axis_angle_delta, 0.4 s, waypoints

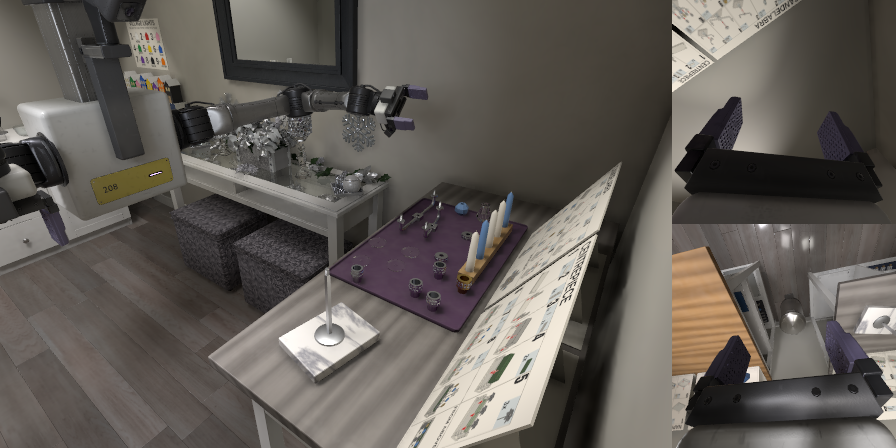R 500 -340 332, 0 0 -100, 0 100 0, 94. L 627 545 372, 99 11 -2, -7 77 63, 94. Base. Camera 1098 -401 593, -55 68 -48, 79 62 -2

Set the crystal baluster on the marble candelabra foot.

right position: 0.0 0.1 0.0; rotation: -0.13 -0.97 -0.21 0.1
left position: 0.4 2.3 -0.1; rotation: 0.95 -0.18 -0.26 36.8
